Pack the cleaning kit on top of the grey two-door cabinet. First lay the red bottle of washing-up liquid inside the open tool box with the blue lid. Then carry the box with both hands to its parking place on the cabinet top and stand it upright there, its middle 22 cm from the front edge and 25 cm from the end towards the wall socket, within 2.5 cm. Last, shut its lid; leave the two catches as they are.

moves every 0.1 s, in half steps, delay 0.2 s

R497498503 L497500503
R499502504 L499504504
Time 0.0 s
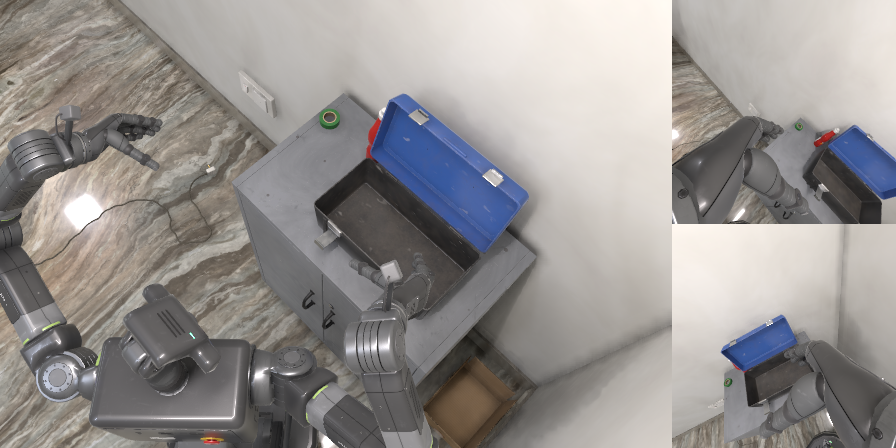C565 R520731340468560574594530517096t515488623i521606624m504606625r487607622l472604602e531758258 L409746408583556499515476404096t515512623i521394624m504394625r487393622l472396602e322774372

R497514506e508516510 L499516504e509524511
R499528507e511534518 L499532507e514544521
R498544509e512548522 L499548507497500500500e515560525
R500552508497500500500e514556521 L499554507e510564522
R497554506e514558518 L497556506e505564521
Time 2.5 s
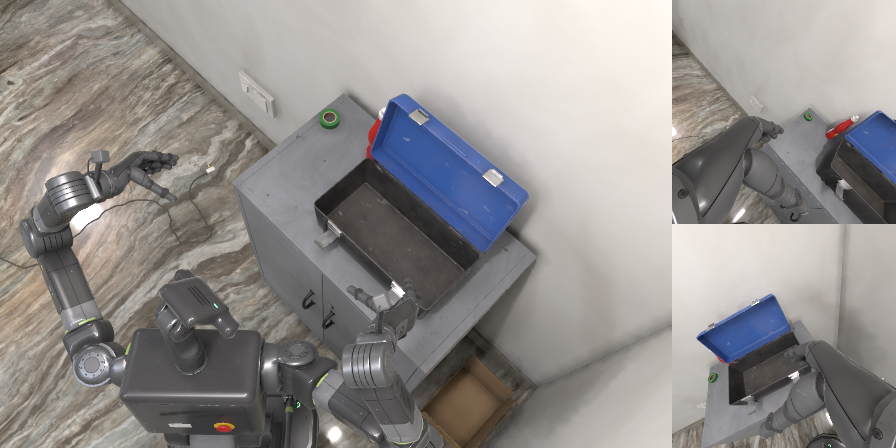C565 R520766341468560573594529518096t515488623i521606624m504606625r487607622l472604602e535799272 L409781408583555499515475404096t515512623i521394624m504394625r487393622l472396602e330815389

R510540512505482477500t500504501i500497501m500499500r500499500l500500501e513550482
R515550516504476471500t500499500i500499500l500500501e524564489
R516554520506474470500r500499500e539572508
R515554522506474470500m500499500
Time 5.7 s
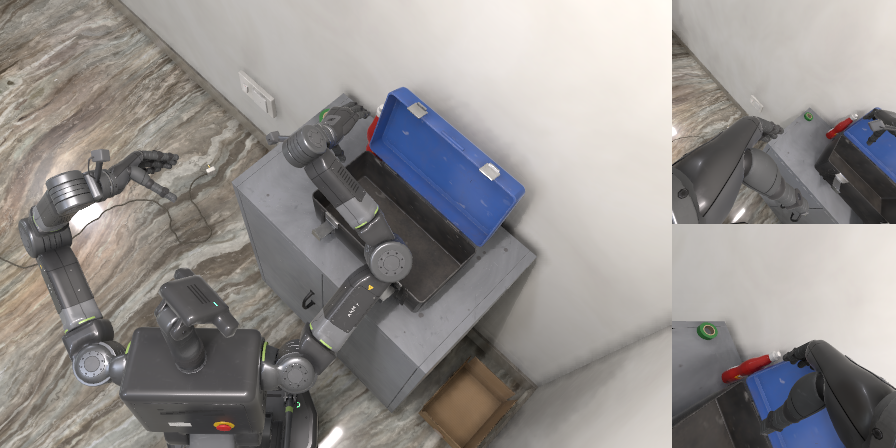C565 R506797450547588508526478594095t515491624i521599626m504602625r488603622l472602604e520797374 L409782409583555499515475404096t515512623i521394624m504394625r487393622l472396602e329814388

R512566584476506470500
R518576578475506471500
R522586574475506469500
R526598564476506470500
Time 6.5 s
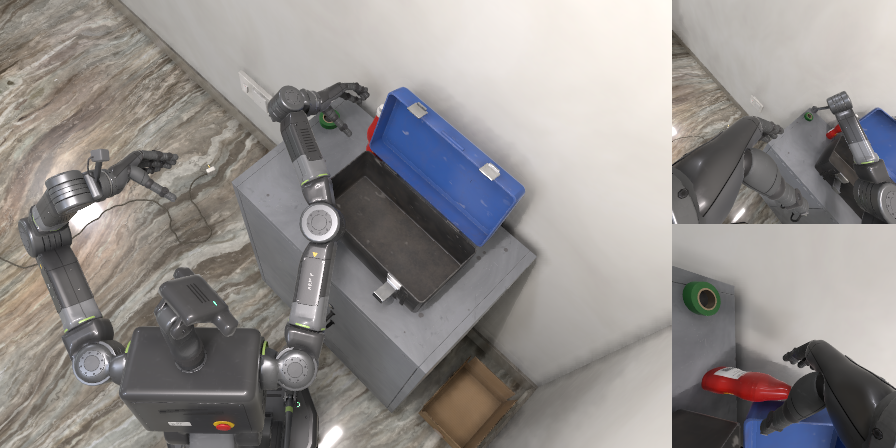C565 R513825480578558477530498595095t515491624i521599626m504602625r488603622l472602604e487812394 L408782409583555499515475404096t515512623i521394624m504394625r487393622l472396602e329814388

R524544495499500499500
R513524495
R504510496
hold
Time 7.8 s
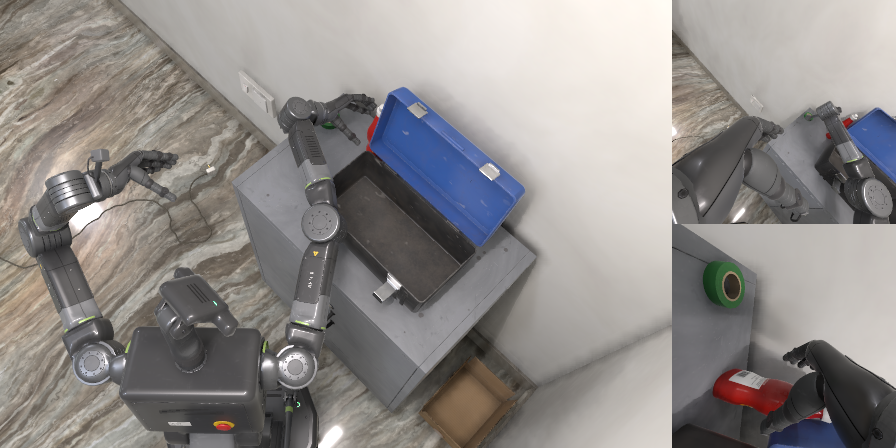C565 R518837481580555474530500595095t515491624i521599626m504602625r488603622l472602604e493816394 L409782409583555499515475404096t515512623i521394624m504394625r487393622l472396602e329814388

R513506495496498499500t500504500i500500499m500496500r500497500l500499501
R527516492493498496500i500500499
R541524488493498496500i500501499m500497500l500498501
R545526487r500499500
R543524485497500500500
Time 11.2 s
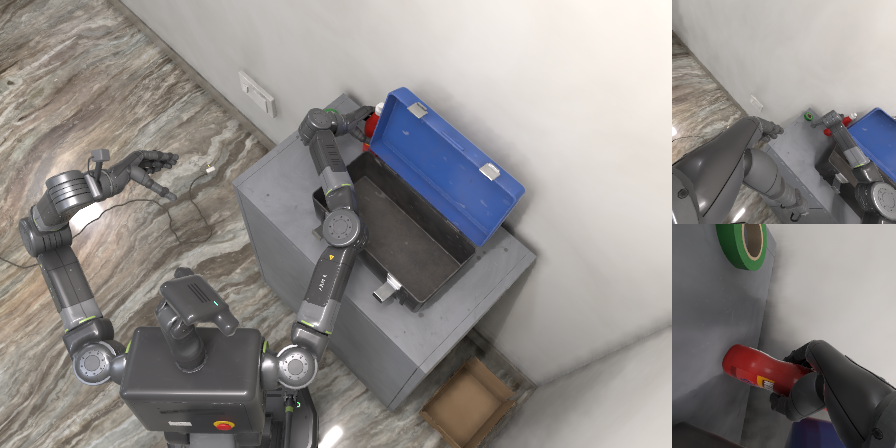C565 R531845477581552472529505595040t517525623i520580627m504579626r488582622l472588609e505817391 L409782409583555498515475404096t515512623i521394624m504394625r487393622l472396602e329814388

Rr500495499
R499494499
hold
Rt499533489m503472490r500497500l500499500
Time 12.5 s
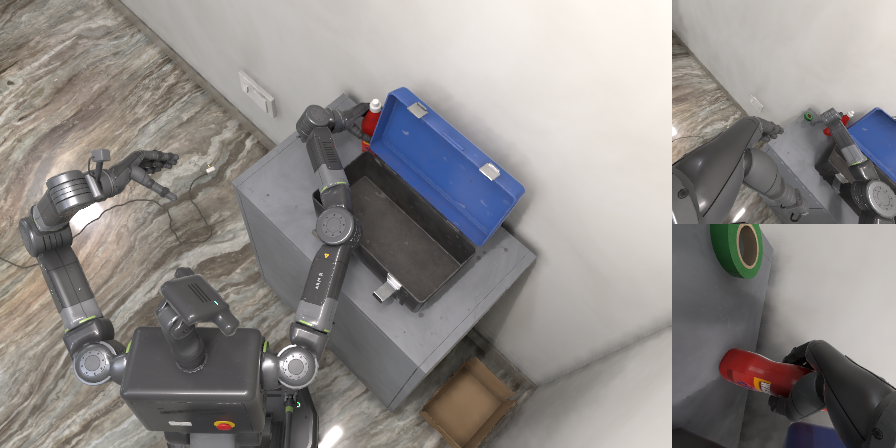C565 R528843480582552474527505596038t516522624i521576625m505574627r487575621l473583609e499817393 L409782409583555499515475404096t515512623i521394624m504394625r487393622l472396602e329814388

R444420481505476507500t497534488m501473489l500499500
R450410468509476514500
R460404461512476522500
R468404458514478529500
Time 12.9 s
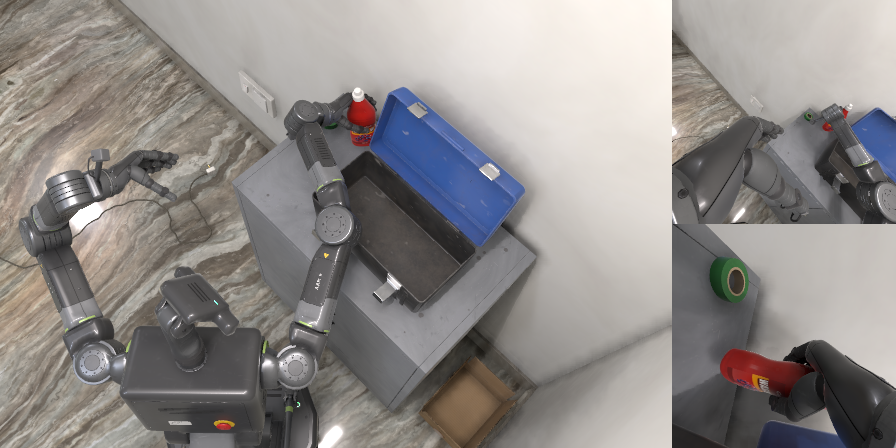C565 R518831481583554488512503599037t517523624i521576626m503574627r487574621l473582609e505808388 L409781409583555498515475404096t515512623i521394624m504394625r487393622l472396602e329814388

R475406450514478535500
R479408440511480535500
R485408424510482534500e559480448
R492414411506484532500
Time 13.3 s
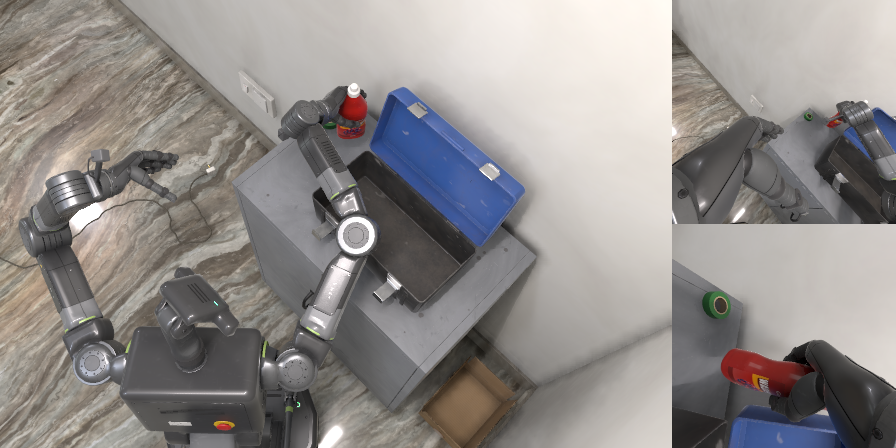C565 R511813473572570506496495600037t517522624i521576626m503574627r487573621l473582609e517800378 L409782409583555498515475404096t515512623i521394624m504394625r487393622l472396602e329814388

R503424399503488530500
R511438393498494528500
R518452392495498526500t496534487m502473488l500499500
R523462389493502523500
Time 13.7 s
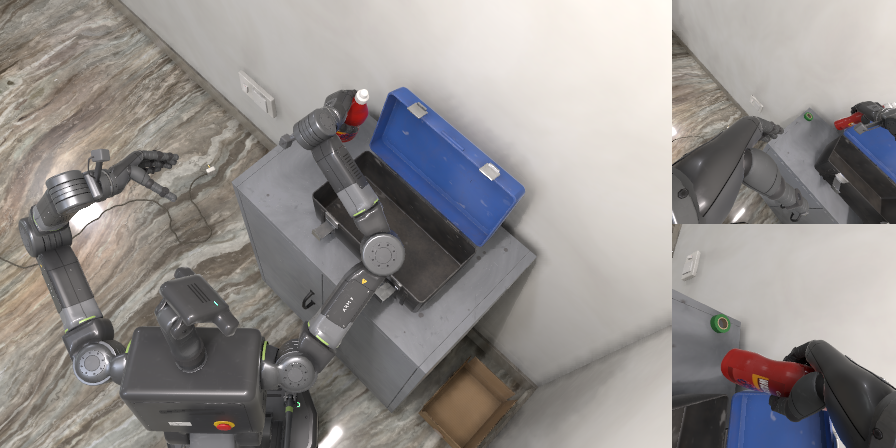C565 R510799456555582516488489599037t516522624i521576626m502574627r487573621l473582609e528797367 L409781409583555498515475404096t515512623i521394624m504394625r487393622l472396602e329814388

R529474385491508522500
R533484387490512523500
R539494389490516526500
R543502393491520530500
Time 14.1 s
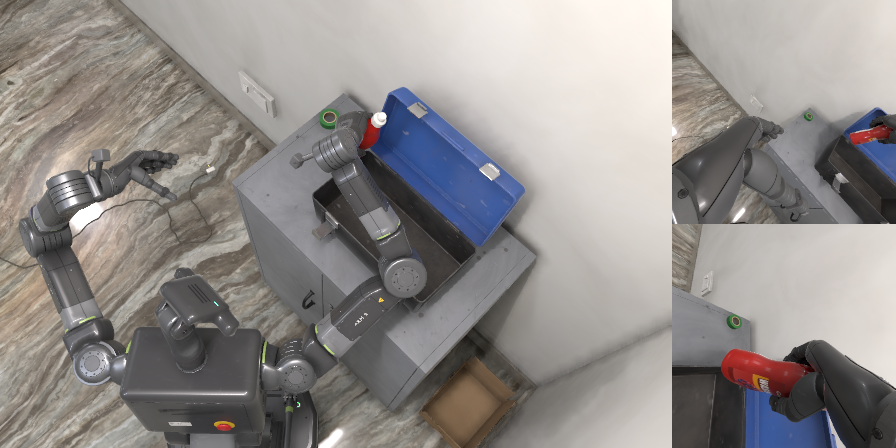C565 R515793434542590511492492599037t516522624i521576626m502573627r487573621l473581609e538799356 L409782409583555498515475404096t515512623i521394624m504394625r487393622l472396602e329814388

R544510405493526531500t496534487i500494499m503472487l500499500
R542516419496528531500
R535520435499528531500
R530522449500528533500
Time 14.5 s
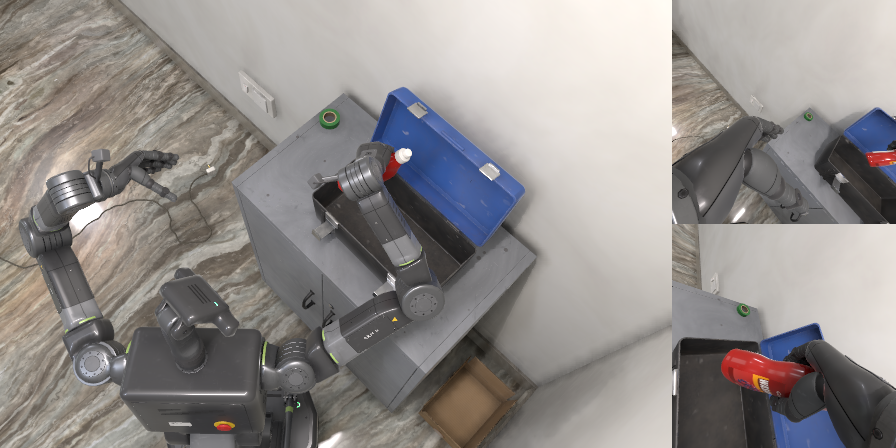C565 R523795414524597502507496600037t515522624i521576625m502573627r487573621l472580609e547805346 L409781409583555498515475404096t515512623i521394624m504394625r487393622l472396602e329814388

R528524461501528531500
R526524469503528530500
R524524476506528529500
R522524482508526529500
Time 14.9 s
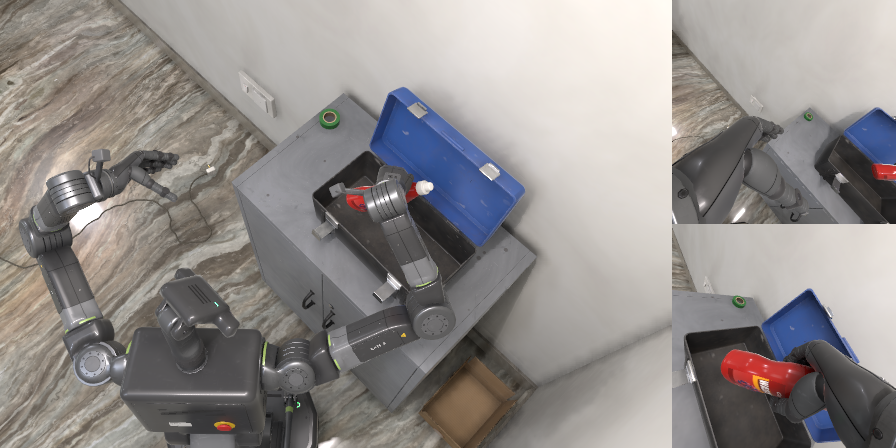C565 R529801405503600500526499597037t515522624i521576625m502573627r487573621l472580609e552812338 L409782409583555498515475404096t515512623i521394624m504394625r487393622l472396602e329814388

R519526488508526529500
R518526489508526529500
R515524492510528531500
R515524495511526529500
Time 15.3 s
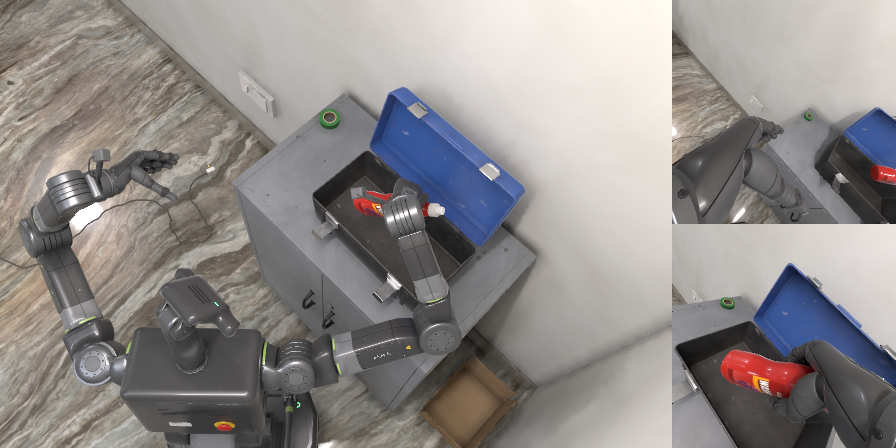C565 R533807402483598506544502590037t515522624i520575625m502573627r487573621l472580609e556820332 L409781409583555498515475404096t515512623i521394624m504394625r487393622l472396602e329814388

R514524497511526529500
R515526498511526529500
R513528498511524526500
R511530499509520522500
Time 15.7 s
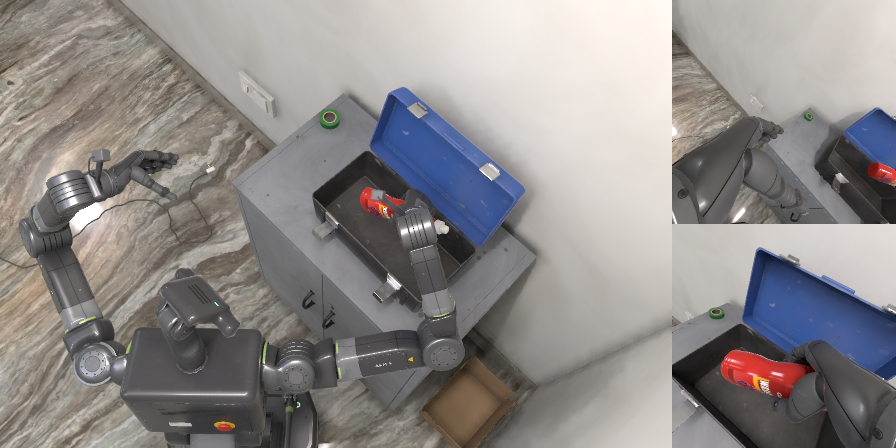C565 R536813402466592518559506581037t514522624i520575625m502573627r487573621l472580609e558827325 L409782409583555498515475404096t515512623i521394624m504394625r487393622l472396602e329814388

R507530498506514514500
R503530497503508508500
R500522497502504504500
R497508497
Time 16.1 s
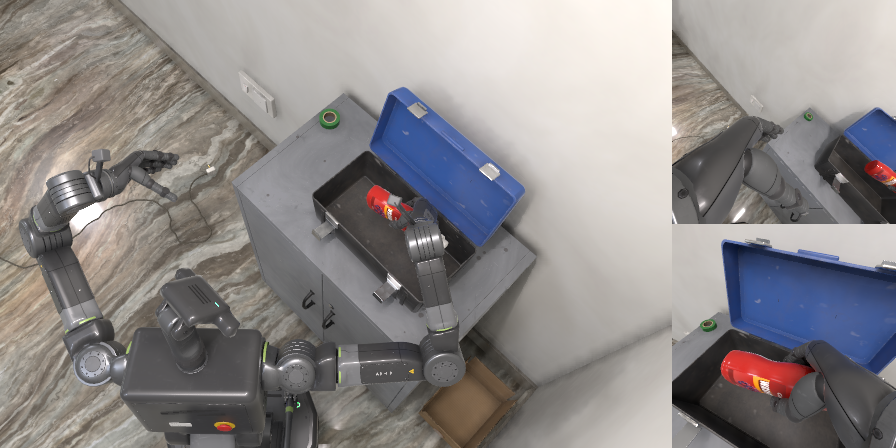C565 R538820403456586528567511573037t514522624i520575625m502573627r487573621l472580609e559833318 L409781409583555498515475404096t515512623i521394624m504394625r487393622l472396602e329814388

hold
hold
hold
R497518503501500493500
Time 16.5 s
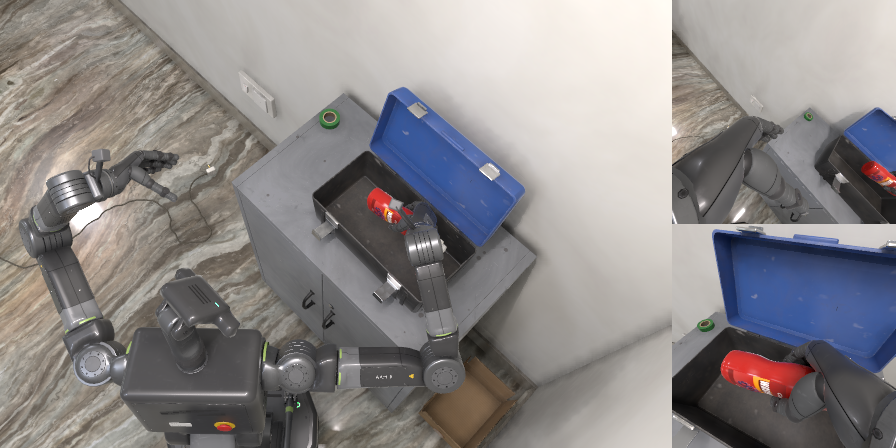C565 R538823403455585528568511573037t514522624i520575625m502573627r487574621l472580609e559834316 L409782409583555499515475404096t515512623i521394624m504394625r487393622l472396602e329815388

R495544506502502489500
R495570506504502487500
R496578504505502488500e495532461
R497584500e495536461 Le504500501
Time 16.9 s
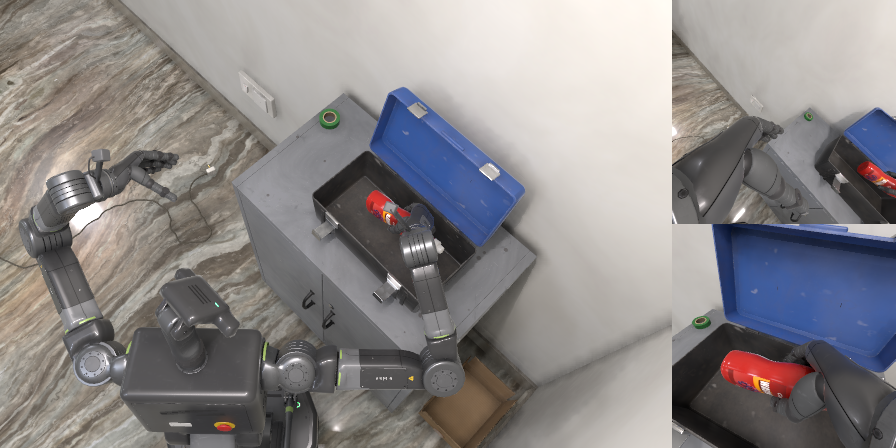C565 R538831404461587530569506572037t514522624i520575625m502573627r487574621l472580609e559837313 L409782409583555498515475404096t515512623i521394624m504394625r487393622l472396602e329815388

R497582497e491534462
R497568497
R498556496
R498542496
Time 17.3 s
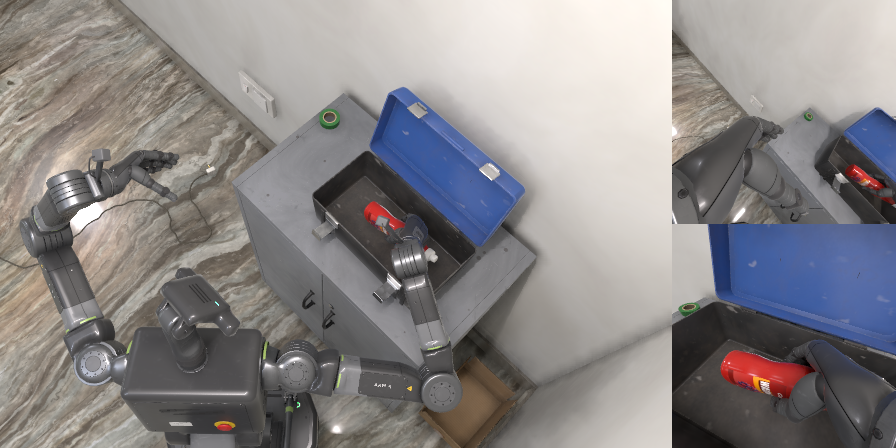C565 R538848405463588531569503572038t514522624i520575625m502573627r487574621l472580609e558843305 L409781409583555498515475404096t515512623i521394624m504394625r487393622l472396602e329814388

R499530499
R499518499
R497516497499500499500
R497512497
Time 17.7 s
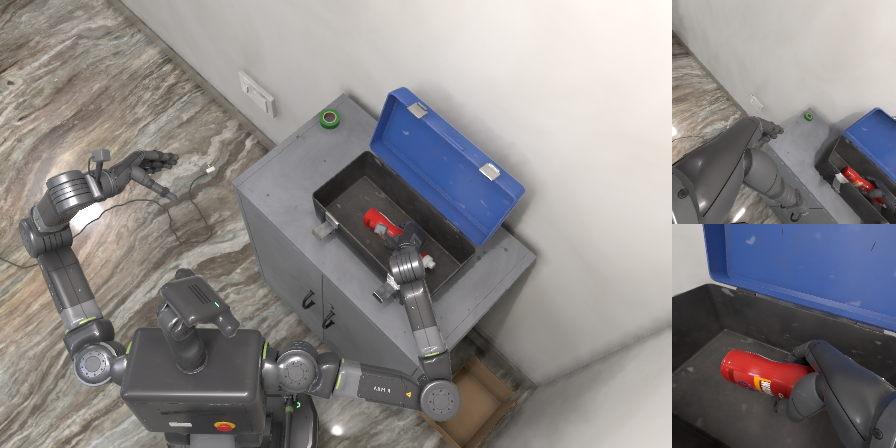C565 R538856405463587531569503572037t513522624i521575625m502573627r487574621l472580609e557845301 L409782409583555499515475404096t515512623i521394624m504394625r487393622l472396602e329815388

R497512497t498527492i500497500m502485495r501497499l500499500
R499506499t499509498i500499500m501492498r500499500l500499500
Rt500499500i500501500m499500500r500500499l500501500
Rt501498500i500501500m500501500r500501500l500502500
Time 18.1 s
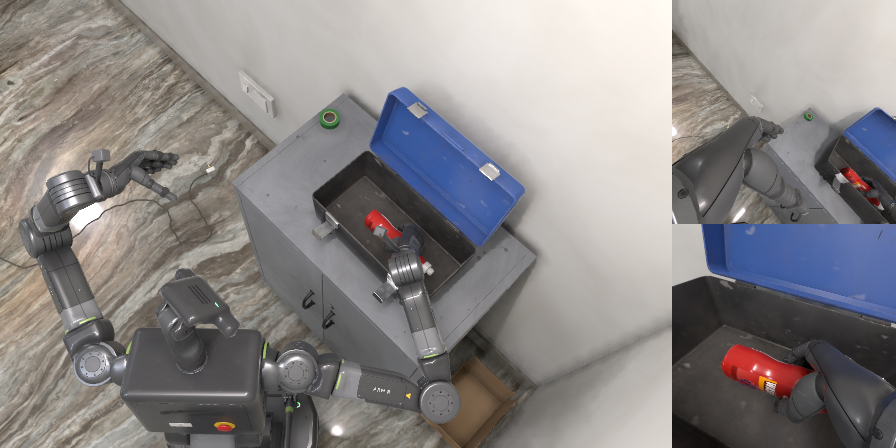C565 R537859405463588531569503572038t513522624i521576625m502574627r487575622l472579609e557845300 L409782409583555499515475404096t515512623i521394624m504394625r487393622l472396602e329815388

Rt500498500i500502500m500501500r500502500l500503500
Rt500498500i500503500m500502500r500502500l500503500
Rt500494500i500506500m500506499r500505500l500506500
Rt501490500i500510500m501511498r500510500l500510499
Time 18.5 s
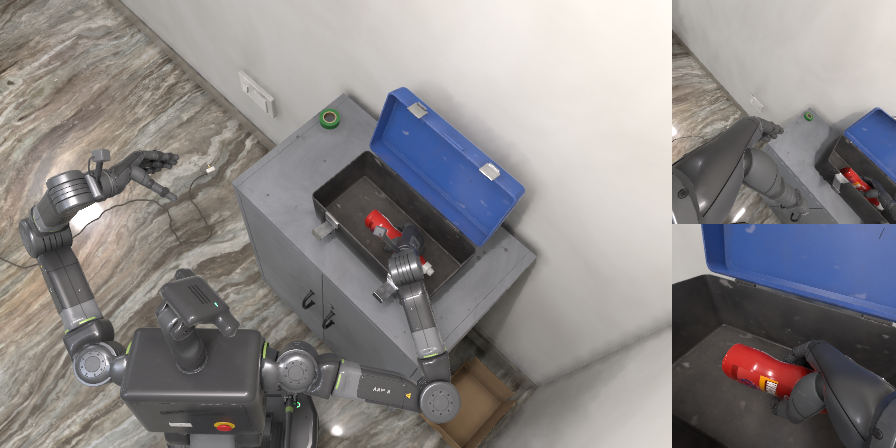C565 R538859405464588531569504572043t513519624i521578625m502576627r487577621l472582609e557845300 L409782409583555498515475404096t515512623i521394624m504394625r487393622l472396602e329815389

Rt501487500i500513500m502512498r501513500l500511497
Rt501491500i500508500m502508499r501508500l500507498
Ri500502500m501503500r501503500l500502499
Rt501498500i500498500l500499501
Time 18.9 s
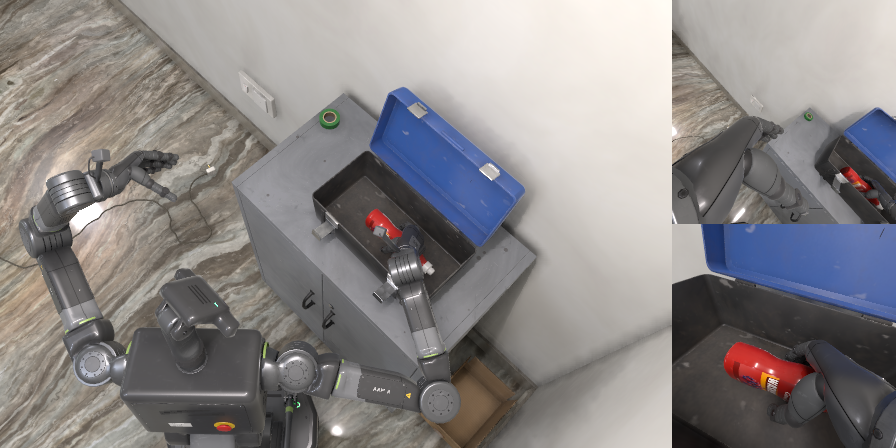C565 R537859405464588531569504572068t514507624i521591626m503589625r487589622l472594607e557845300 L409782409583555499515475404096t515512623i521394624m504394625r487393622l472396602e329815389

Rm500499500l500497501
Rl500497501
hold
Rl501498501
hold
Rl501500500
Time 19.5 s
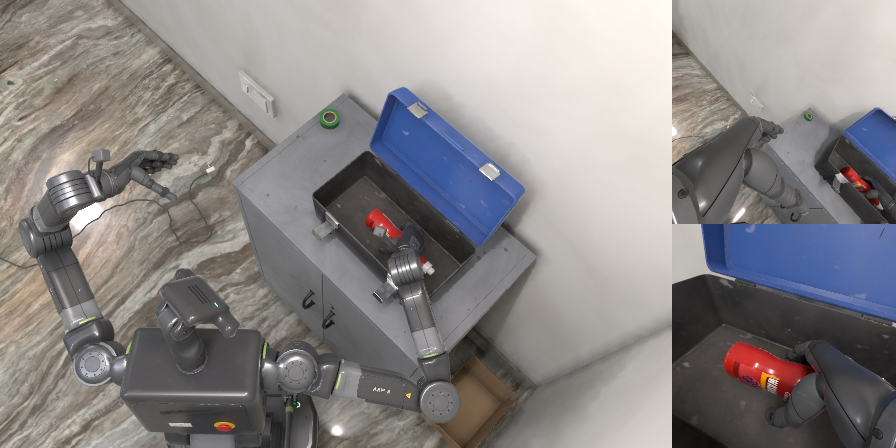C565 R537859405464588531569504572069t515505624i521589626m504588625r488589622l472591609e557845300 L409782409583555499515475404096t515512623i521394624m504394625r487393622l472396602e329815389

R500484497 L506502500t500495501i500505501m500506500r500506500l500504502
R501462496l500501500 L520508505501498501500t500489501i500511501m500511500r500511500l500508504e504490498
R504434490501502501500e504498517 L543520512500496503500t500489501i500512501m500512500r500512500l500508504e510488501
R509408481503504503500e505496521 L563528520499494501500t500488500i500512500m500512500r500512500
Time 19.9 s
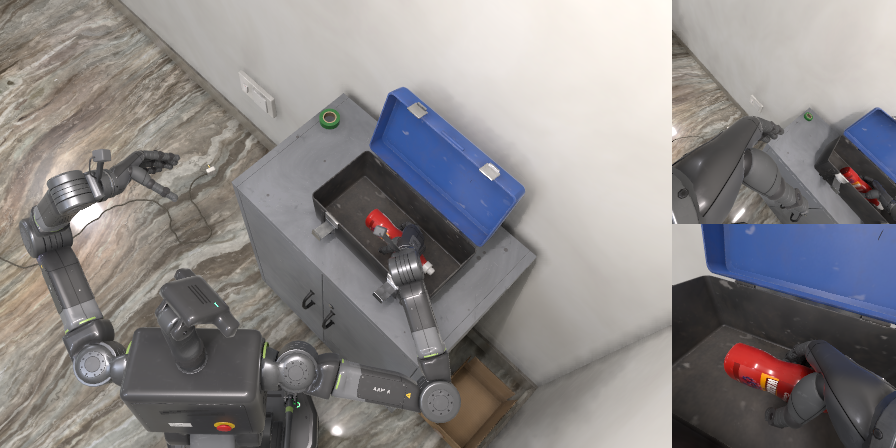C565 R538856404464588531569504572069t515505624i521589626m504588625r488589622l473589609e557844301 L411782409583556499515475404092t515507624i521400625m504399625r488399622l472400604e330814389

R518398465509510508500e502502510 L576536523499494501500t500488500i500511500m500512500r500512500l501506503
R530400449515518513500e497512494 L579536526500492500500t500488500i500511500m500512500r500512500l501510503
R538410432516524518500t500507500i500495500m500494500r500494500l500494501 L578538525500492500500t500487500i500511500m500512500r500512500l500514502
R540412423518528519500t500513500i500489500m500489500r500489500l500488501 L579536523500492500500t500494500i500506500m500507500r500507500l500511501
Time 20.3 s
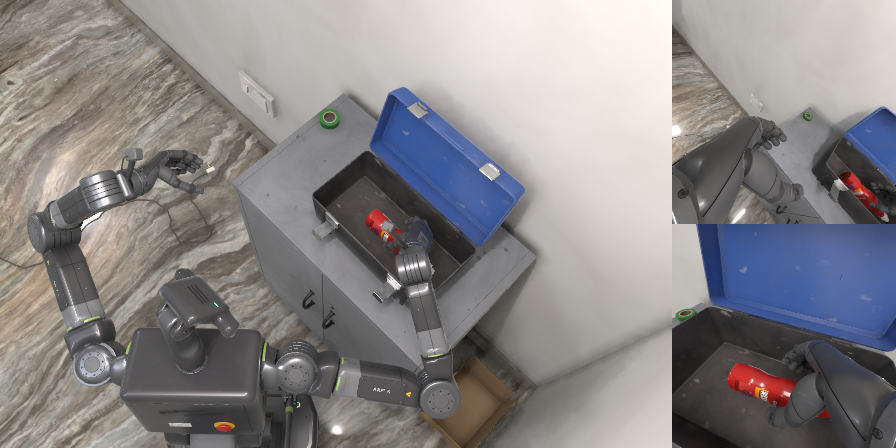C565 R542838399461584538574504567069t515505624i521589626m504588625r488589622l473591609e557845303 L425789415582557502520475405061t515492624i521415626m504415625r488415622l473409608e337814392

R540420420515530519500t500513500i500489500m500488500r500488500l500488500 L579536523499492501500t500492500i500504500m500502500r500505500l500507500
R540426420512534519500t500504500i500491500m500495500r500495500l500496499 L579536526499492501500t500501500i500502500m500502500r500502500l500501500
R537436420506536517500t500503500i500495500m500496500r500495500l500497500 L579538526500492500500t500497500i500504500m500504500r500503500l500503500
R535448423499538513500t500498500i500499500m500499500r500497500e503488497 L579538526500492500500t500494499i500505499m500503499l500503500
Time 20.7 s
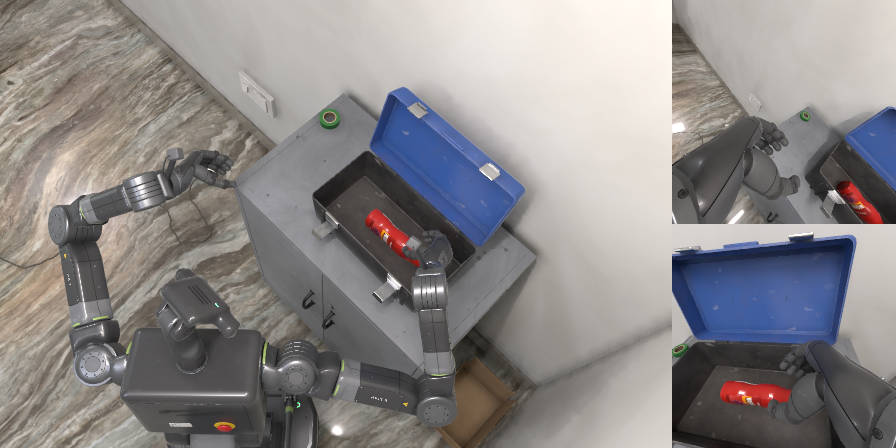C565 R550822384461574555586508551045t515517624i521577626m504577625r488578622l473578609e556848300 L441797420581558506525474407046t515483624i521422626m504421625r488423622l473420609e348814395

R531462431495538509500t501508499i500496499m500497499e501474493 L579538526500492500500t501479496i500511498m500506499r500502500
R526478442489538506500t500501500i500499500m500499500e501472487 L578536525500492503500t500498500i500502500m500501500
R522490452485538505500t500505500i500496500m500498500e498466476 L578536525501492501500t500505501i500497501e540494498
R519502458482538502500t499499501i500501501m500500501e493458461 L578538525499492501500i500495501e572502501
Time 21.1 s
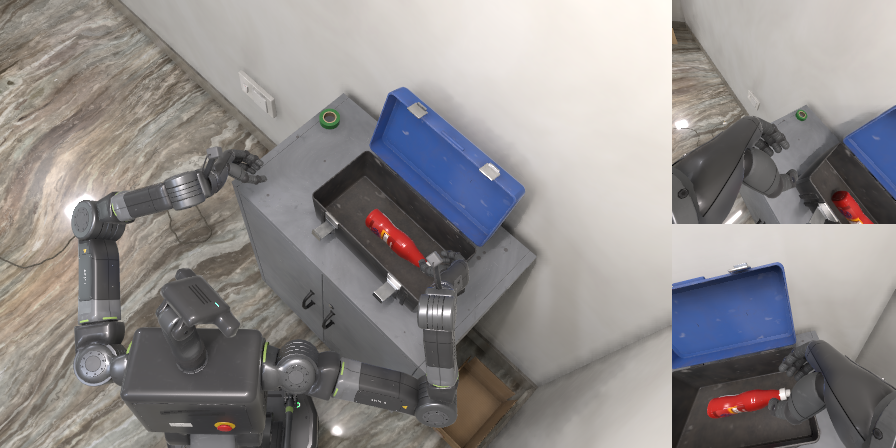C565 R558814371471572562595515527038t516521624i521573625m504575625r488575622l473577610e556845298 L457805426580559510530474408027t516471623i521431624m504427625r488425622l473423609e361815397

R518510468480536501500i500501500e487452452 L578538528499490501500e572496495
R517512478480536501500e484446453 L580536525499492501500e570476485
R518516486480536501500t500499500e484442461 L579534526501492501500e558452475
R515520492482536499500e486446471 L578536525500492500500e564452472
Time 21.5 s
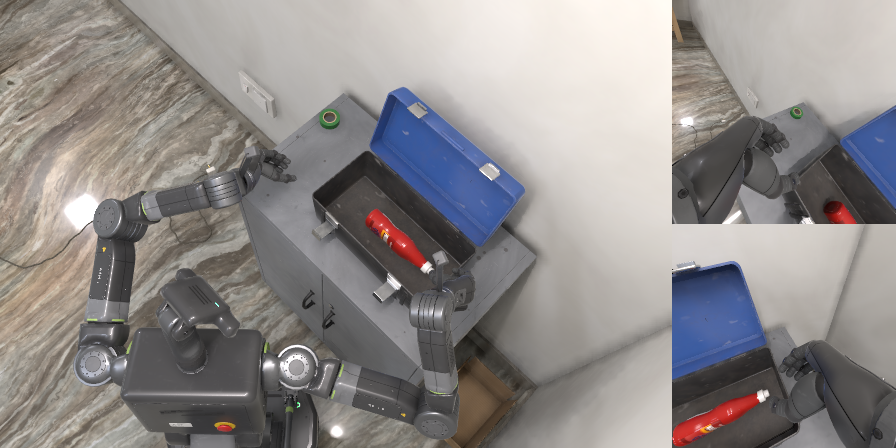C565 R563816364485580558598519499040t515520625i521574626m504575626r488575622l473576610e554835290 L474813432579560513535474410040t515481624i521426625m504426625r488425622l473423609e374813396

R520522502482536499500e488444484 L576536523500492500500e571454467
R523522513484536499500e490440496 L575542525500492500500e576464464
R525522526487538499500e493438510 L563544523500494500500e572482468
R529520540493540499500e495436526 L549542518500496500500e560502479
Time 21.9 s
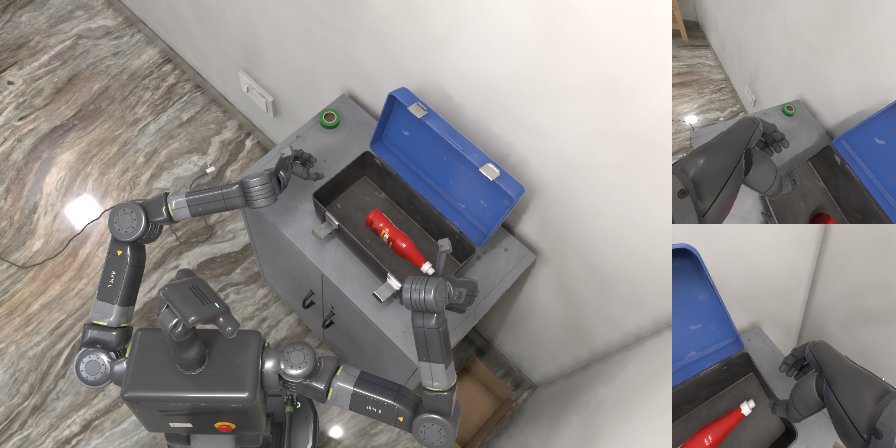C565 R568821364499587549595517473040t515519625i521574625m504575626r488575622l473576610e552824287 L490821437578561517540474412040t515481624i521426625m504426625r488425622l473423609e387805391

R534514552497540497500e499438543 L532534513
R537508563504540496500e500438557 L520528508
R535506565507536495500e497442557 L510516504
R532508559507530495500e495450553 L503508500
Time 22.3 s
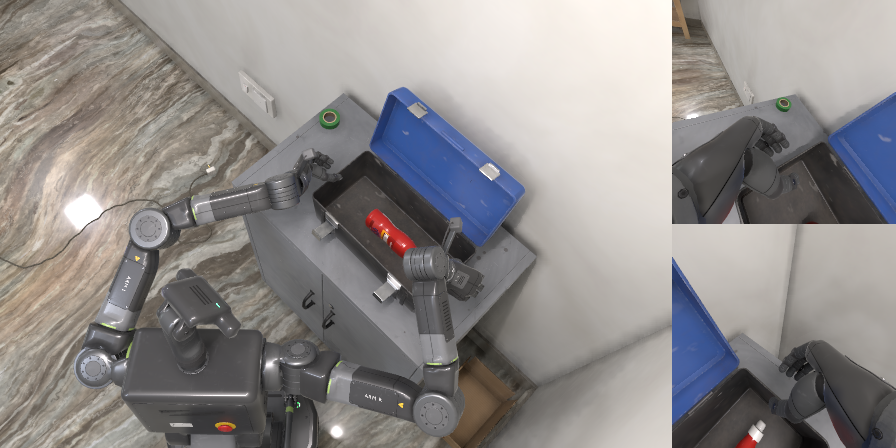C565 R575824374513588545584514447040t515519625i521574625m504575626r488575622l473576610e552811295 L498829441577561518541474413040t515481624i521426625m504426625r488425622l473423609e396806388

R522512544507522495500e492460539
R511520526506512497500e489470517
R505518510504506498500e492480503
R501510501e496492499
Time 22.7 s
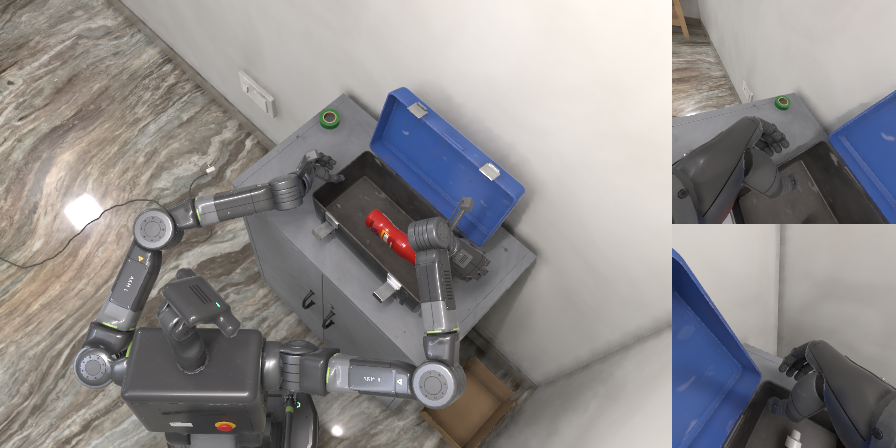C565 R581827384523586546574515435040t515519625i521574625m504575626r488575622l473576610e550802303 L499831441577561518541474413040t515481624i521426625m504426625r488425622l473423609e397807388

hold
hold
hold
hold
